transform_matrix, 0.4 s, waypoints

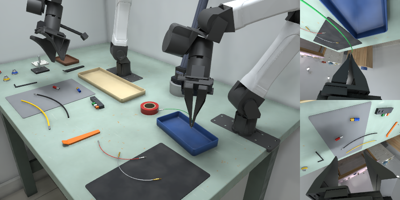R 333 -343 924, 46 33 -82, -11 94 32, 75. L 262 259 896, 56 38 -74, -58 81 -2, 3. Camera 701 592 1241, -59 -66 -47, -74 67 0
right matrix: -0.881 -0.110 0.459 0.333 0.054 0.942 0.330 -0.343 -0.469 0.316 -0.825 0.924; gripper: 0.075
left matrix: -0.596 -0.580 0.556 0.262 -0.441 0.814 0.378 0.259 -0.671 -0.020 -0.741 0.896; gripper: 0.003

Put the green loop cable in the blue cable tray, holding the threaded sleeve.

left matrix: -0.591 -0.611 0.527 0.228 -0.463 0.792 0.399 0.263 -0.661 -0.008 -0.751 0.888; gripper: 0.000
